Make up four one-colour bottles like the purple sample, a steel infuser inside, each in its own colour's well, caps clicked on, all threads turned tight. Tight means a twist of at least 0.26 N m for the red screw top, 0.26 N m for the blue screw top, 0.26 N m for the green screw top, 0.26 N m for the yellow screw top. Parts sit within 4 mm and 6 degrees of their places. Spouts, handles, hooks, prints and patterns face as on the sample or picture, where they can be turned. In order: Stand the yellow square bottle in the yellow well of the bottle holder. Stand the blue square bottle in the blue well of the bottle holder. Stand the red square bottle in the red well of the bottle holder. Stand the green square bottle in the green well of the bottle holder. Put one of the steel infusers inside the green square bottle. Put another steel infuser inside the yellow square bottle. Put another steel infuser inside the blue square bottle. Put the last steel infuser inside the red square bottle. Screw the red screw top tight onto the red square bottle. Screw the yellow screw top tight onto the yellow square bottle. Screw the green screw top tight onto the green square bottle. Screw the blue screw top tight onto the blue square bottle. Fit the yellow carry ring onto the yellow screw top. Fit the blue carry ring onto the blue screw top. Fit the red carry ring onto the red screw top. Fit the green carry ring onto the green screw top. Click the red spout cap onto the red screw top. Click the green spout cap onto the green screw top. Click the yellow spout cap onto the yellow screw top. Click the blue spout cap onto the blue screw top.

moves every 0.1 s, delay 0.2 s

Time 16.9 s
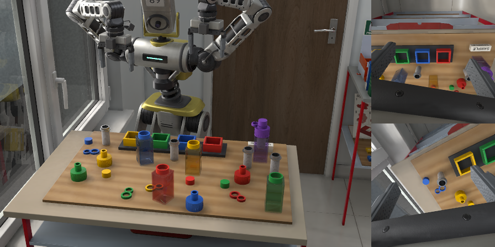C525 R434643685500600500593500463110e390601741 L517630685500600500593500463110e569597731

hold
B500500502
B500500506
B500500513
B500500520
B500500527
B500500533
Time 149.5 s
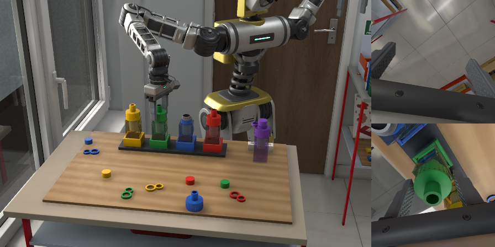C525 R474677651500600500459500409060e446600714 L657600723500600500587500549110e654567791

R500500500500441500500
R500500500500441500500e498506501
R500500500500440500500
R500500500500440500500
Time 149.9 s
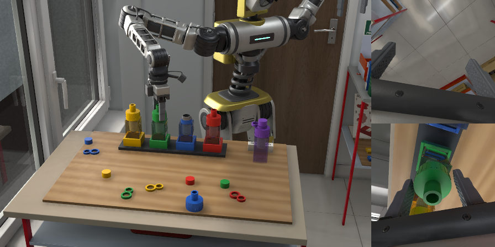C525 R474677651500600500545500411060e445603714 L657600723500600500587500549110e654567791

R500501500500440500500e499506500
R500500500500441500500
R500500500500445500484
R500500500500465500500
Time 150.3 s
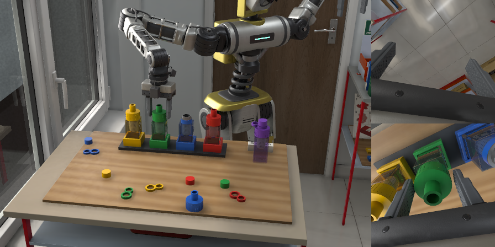C525 R474677651500600500595500468060e445605715 L657600723500600500587500549110e654567791

R500500500500487500500
hold
hold
hold
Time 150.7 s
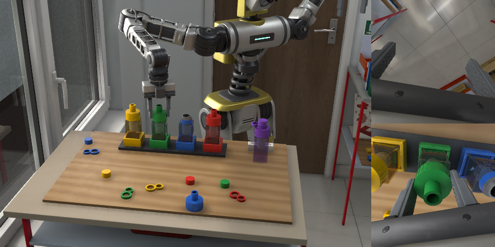C525 R474677651500600500598500521050e445606715 L657600723500600500587500549110e654567791

R500500500500525500500e500502499
R500501500500550500500
R500501500500559500500
R500501500500559500500e501496499
R500501500500560500500
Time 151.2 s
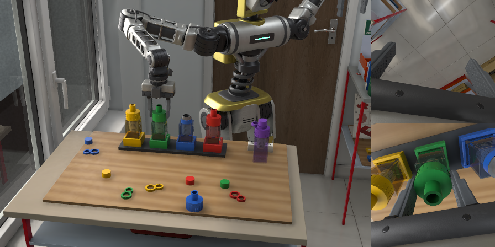C525 R474677651500600500597500474050e445606715 L657600723500600500587500549110e654567791

R500501500500560500500
R500501500500560500500e501496499
R500501500500560500500
R500501500500560500500
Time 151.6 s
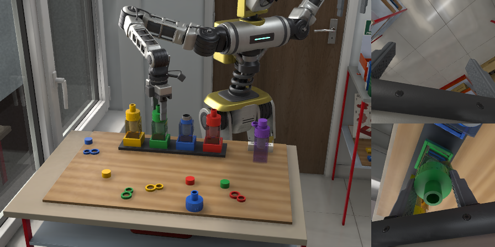C525 R474677651500600500541500409050e445603714 L657600723500600500587500549110e654567791

R500501500500560500500e501496499
R500501500500560500500
R500501500500560500500
R500501499500560500500e502494498
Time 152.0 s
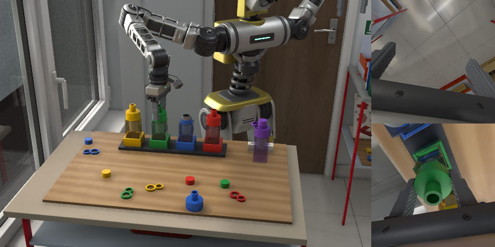C525 R474677651500600500454500411050e446601714 L657600723500600500587500549110e654567791

R500501499500560500500
R500501499500560500500e502495497
R500501500500559500500
R500501500500559501500e502494498
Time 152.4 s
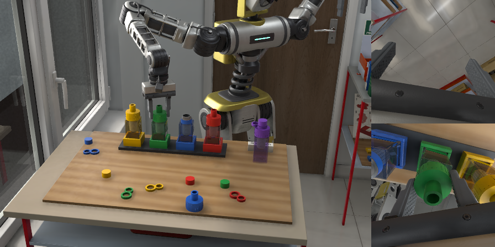C525 R474678651500600500402500480050e447598713 L657600723500600500587500549110e654567791

R499501500500560501500
R499501499500560500500
R499501499500560500500e503493497
R499501500500560501500
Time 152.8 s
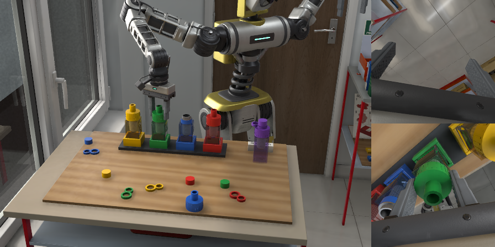C525 R475678651500600500422500563050e448596713 L657600723500600500587500549110e654567791

R499501500500560501500
R499501500500560500500e503493497
R499501500500560500500
R500501500500560500500
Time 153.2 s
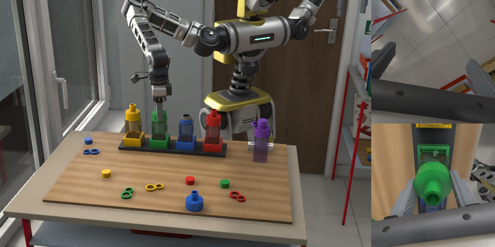C525 R475678651500600500500500600050e450592711 L657600723500600500587500549110e654567791

R500501500500556501500e505492495
R500501500501535501500
R499501500500513500500
hold
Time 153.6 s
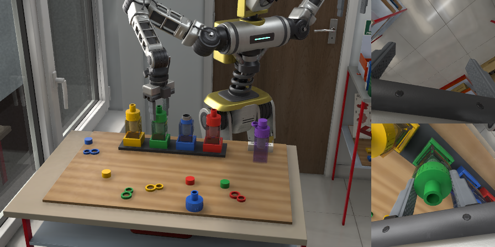C525 R475678651500600500574500567050e451588710 L657600723500600500587500549110e654567791

hold
R500501500500499500510
hold
R500500500
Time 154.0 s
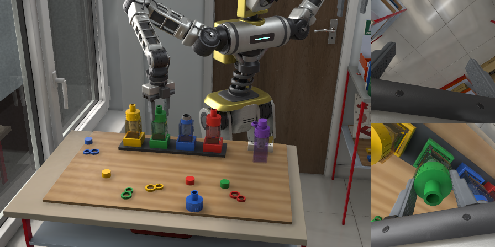C525 R474678651500600500577500564050e451588710 L657600723500600500587500549110e654567791

hold
R500499500500496500500
R500500500500477500500
R500500500500456500500
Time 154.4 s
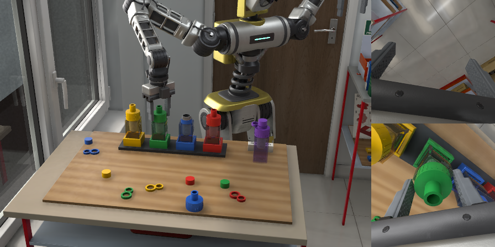C525 R474678651500600500576500565060e451588710 L657600723500600500587500549110e654567791

R500500500500445500500
R500500500500443500500e495511502
R500500500500443500500
R500500500500443500500
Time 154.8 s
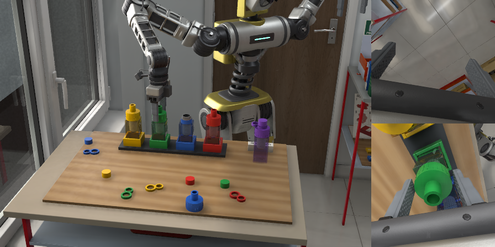C525 R474678651500600500522500598060e450590711 L657600723500600500587500549110e654567791

R500500500500443500500e496509502
R500500500500443500500
R500500500500444500500
R500500500500444500500e497508502
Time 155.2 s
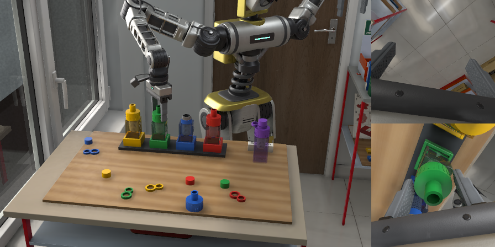C525 R474678651500600500441500581060e448594712 L657600723500600500587500549110e654567791

R500500500500443500500
R500501500500447500484
R500501500500466500500
hold
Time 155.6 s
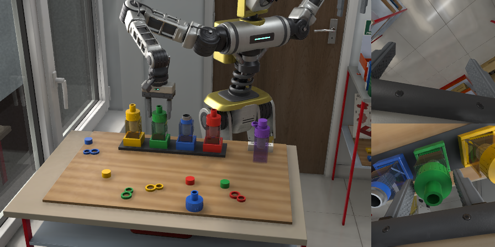C525 R474678651500600500401500511059e447597713 L657600723500600500587500549110e654567791

hold
hold
hold
R500501500500522500500e500500501
R500501500500544500500
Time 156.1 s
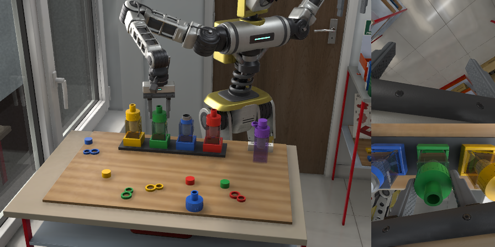C525 R474678651500600500400500491050e447598713 L657600723500600500587500549110e654567791

R500501500500553500500
R500501500500553500500e502494499
R500501500500553500500
R500501500500553500500
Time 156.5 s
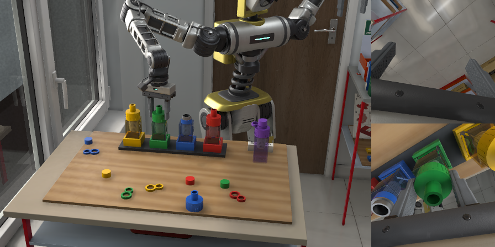C525 R474678651500600500413500550050e448596712 L657600723500600500587500549110e654567791

R500501500500553500500e502494498
R500501500500552500500
R500501500500546500500
R500501500500538501500
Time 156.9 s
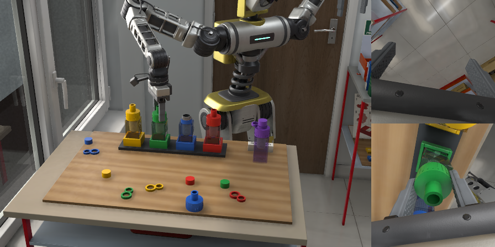C525 R474678651500600500474500597050e449593712 L657600723500600500587500549110e654567791

R500501500500529501500e501498499
R499501500500521500500
R499501500500515500500
R500501499500511500500
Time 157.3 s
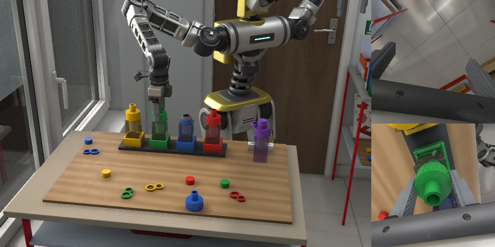C525 R475678651500600500522500598050e450591711 L657600723500600500587500549110e654567791

R500501499500509501500
R500501500500508501500
R499501500500505500500
R499501500500503500500
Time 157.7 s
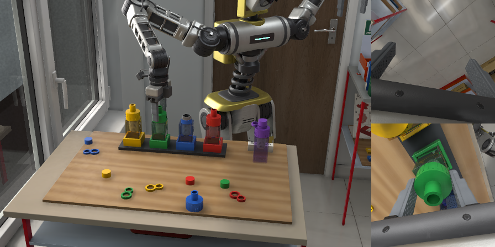C525 R475678651500600500541500591050e450590711 L657600723500600500587500549110e654567791

R500501500500503501500
R500501499500503501500
R499501499500503500500
R499501500500503500500
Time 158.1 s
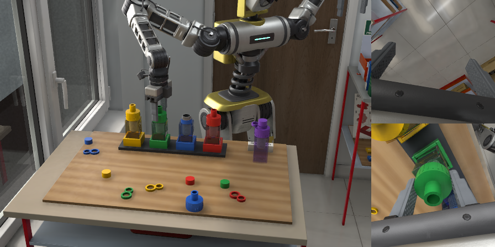C525 R475678651500600500545500589050e450590711 L657600723500600500587500549110e654567791

R500501500500503501500
R500501500500503501500
R499501499500503500500
R499501499500503500500
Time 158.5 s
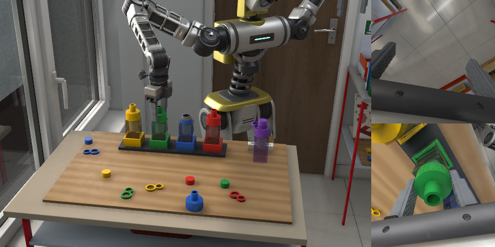C525 R475678651500600500549500587050e450590710 L657600723500600500587500549110e654567791

R500501500500503501500
R500501500500503501500
R499501500500505500500
R499501499500508500500
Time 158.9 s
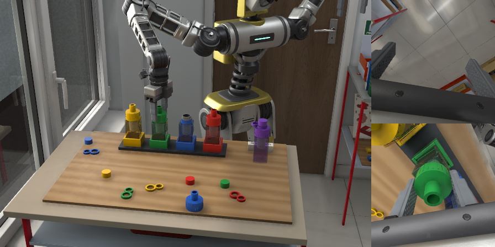C525 R475678651500600500552500585050e451589710 L657600723500600500587500549110e654567791

R500500500500499500500
hold
hold
hold
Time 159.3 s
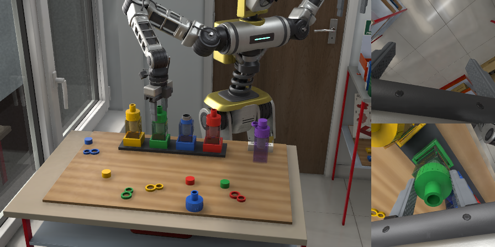C525 R474678651500600500553500585050e451589710 L657600723500600500587500549110e654567791

hold
R500500500500500500511
hold
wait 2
R500497500
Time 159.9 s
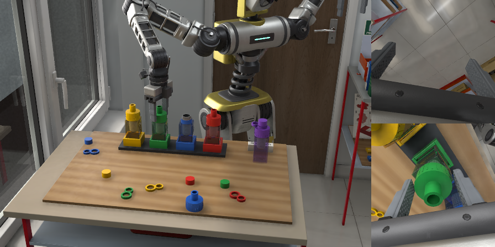C525 R475678651500600500553500585061e451589710 L657600723500600500587500549110e654567791

R500486500
R500473499
R501460497500498500500
R503457491501493501500e502497504
R507471476502481503500e496505479
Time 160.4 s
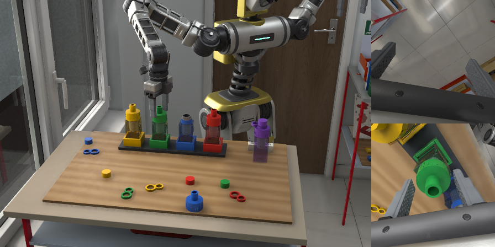C525 R474672651500600500553500585061e452588713 L657600723500600500587500549110e654567791

R511490460502470505506e493513454
R512505452502465506500e493520443
R513512451501463506500
R513514451500463506500
